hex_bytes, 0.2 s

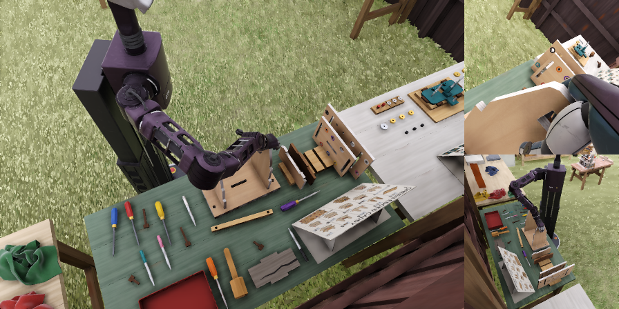R 148 1026 618, 1 100 3, 79 -3 62, 40, tips 13 12 104, 17 65 106, 4 65 105, -10 66 102, -23 67 92. Base. Camera 1300, 1 87 50, 100 -1 0

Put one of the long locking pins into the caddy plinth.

7F98047E18008008007F1800800800800800800800800800800800800800800800800800800
